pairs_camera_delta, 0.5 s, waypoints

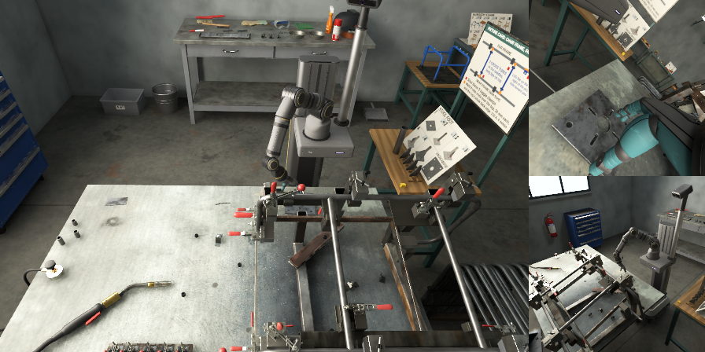R 129 81 1627, -3 76 65, 100 5 -2, 78, tips 13 -6 105, 18 84 106, 3 85 105. Base. Camera 1198, 3 -75 -66

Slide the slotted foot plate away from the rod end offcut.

position x=+4 y=+50 z=+41 rotation rx=+0.0 ry=-0.3 rz=-0.3 grip=-1 thumb thumb_x=+0 thumb_y=+1 thumb_z=+1 index index_x=+0 index_y=+1 index_z=+0 middle middle_x=+0 middle_y=+0 middle_z=+0 | base forward=+0 left=+0 turn_left=+0.0
